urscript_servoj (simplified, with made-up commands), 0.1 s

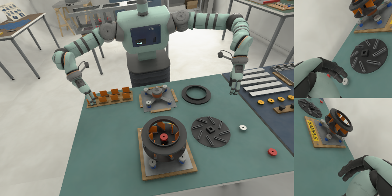R joints 41 75 -15 105 -123 83 159, 529 -332 172, 0 0 -100, 87 49 0, 42, tips 13 12 104, 20 66 105, 6 67 105. L joints 63 80 -49 96 98 -63 31, 582 338 144, -1 0 -100, -95 32 1, 48, tips 12 -9 104, 20 -69 105, 5 -69 106. Torso joints 206. Base. Camera 1098 -89 644, -74 3 -67, 13 99 -10
right: servoj([0.7222, 1.3077, -0.2654, 1.8295, -2.1420, 1.4508, 2.7666])
right: rq_move(124)
right: set_thumb([0.013, 0.012, 0.104])
right: set_index([0.020, 0.066, 0.105])
right: set_middle([0.006, 0.067, 0.105])
left: servoj([1.0974, 1.3958, -0.8623, 1.6732, 1.7184, -1.1074, 0.5463])
left: rq_move(105)
left: set_thumb([0.012, -0.009, 0.104])
left: set_index([0.020, -0.069, 0.105])
left: set_middle([0.005, -0.069, 0.106])
set_torso([0.206])
set_base([0.000, 0.000, 0.0000])

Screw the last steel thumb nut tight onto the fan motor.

right: servoj([0.7204, 1.3083, -0.2639, 1.8305, -2.1409, 1.4503, 2.7667])
right: set_index([0.020, 0.067, 0.105])
right: set_middle([0.006, 0.066, 0.105])
left: servoj([1.1539, 1.2336, -0.9221, 1.4853, 1.5236, -1.1243, 0.7577])
left: rq_move(104)
left: set_middle([0.005, -0.070, 0.106])
set_base([0.000, 0.000, -0.0004])
